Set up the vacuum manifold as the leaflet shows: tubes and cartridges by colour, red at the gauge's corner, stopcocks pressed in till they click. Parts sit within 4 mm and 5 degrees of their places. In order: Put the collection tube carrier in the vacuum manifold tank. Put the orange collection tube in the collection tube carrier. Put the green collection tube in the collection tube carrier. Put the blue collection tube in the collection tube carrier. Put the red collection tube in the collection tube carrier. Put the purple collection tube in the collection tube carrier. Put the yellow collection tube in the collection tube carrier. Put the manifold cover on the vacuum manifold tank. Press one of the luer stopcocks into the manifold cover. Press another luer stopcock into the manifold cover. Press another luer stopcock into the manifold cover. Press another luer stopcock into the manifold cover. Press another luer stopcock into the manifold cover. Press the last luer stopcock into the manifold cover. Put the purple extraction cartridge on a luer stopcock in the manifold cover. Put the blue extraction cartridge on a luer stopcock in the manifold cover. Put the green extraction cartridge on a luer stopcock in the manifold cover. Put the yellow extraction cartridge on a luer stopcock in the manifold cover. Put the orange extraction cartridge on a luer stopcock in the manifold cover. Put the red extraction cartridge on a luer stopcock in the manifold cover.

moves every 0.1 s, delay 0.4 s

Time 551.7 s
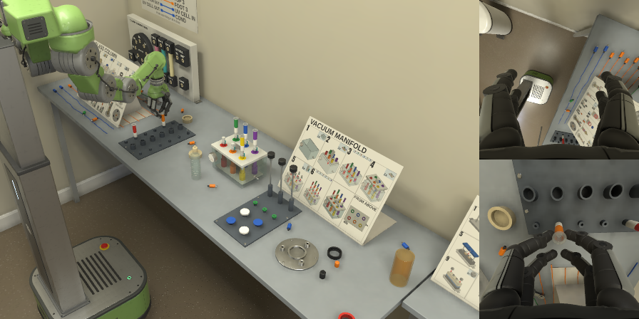C535 R411782741500600500424500434011t519487646i518514646m482507645r482491645e390715666 L244730789500600499554500584126t518574647i518426647m482426647r482574647e285692729

R532478463t500507497i500489496m500495498r500505498
R535480460t500509496i500487495m500493497r500507497
R536481459
R536481459
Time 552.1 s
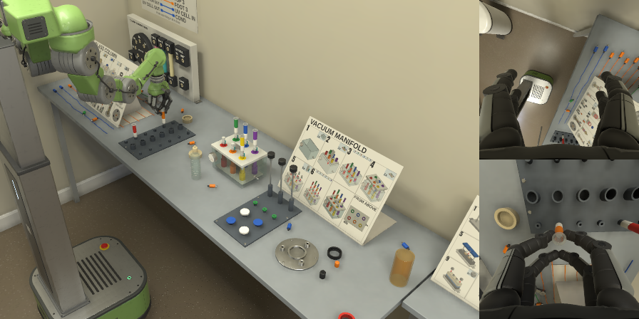C535 R413777739500600500425500434010t519488646i518514646m482505644r482493644e391715665 L244730790500600499554500584126t518574647i518426647m482426647r482574647e285691729

R536482459
R536483460t500508497
R536482459
R536482459
